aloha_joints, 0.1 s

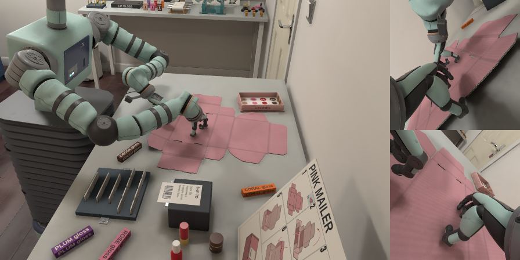R joints 68 31 -51 75 92 -68 -1, 587 -17 1, 1 0 -100, 40 92 1, 29, tips 13 11 91, 13 68 91, 5 37 62. L joints 64 29 -67 121 55 -122 124, 447 -2 27, 17 -2 -99, -98 12 -17, 33, tips 14 -7 93, 13 -67 92, 5 -37 63. Torso joints 184. Base. Camera 771 -1045 726, -16 81 -56, 98 20 1
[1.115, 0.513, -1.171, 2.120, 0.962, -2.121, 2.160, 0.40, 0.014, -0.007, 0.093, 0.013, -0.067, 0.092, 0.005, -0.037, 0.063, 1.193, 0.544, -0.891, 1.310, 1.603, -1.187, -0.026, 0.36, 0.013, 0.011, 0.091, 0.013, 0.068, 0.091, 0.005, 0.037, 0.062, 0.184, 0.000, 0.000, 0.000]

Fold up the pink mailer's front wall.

[1.160, 0.526, -1.143, 2.101, 1.004, -2.109, 2.141, 0.21, 0.011, -0.017, 0.088, 0.013, -0.068, 0.091, 0.006, -0.037, 0.062, 1.180, 0.535, -0.897, 1.294, 1.596, -1.177, -0.041, 0.38, 0.019, 0.008, 0.091, 0.013, 0.067, 0.093, 0.005, 0.037, 0.063, 0.183, 0.000, 0.000, 0.000]
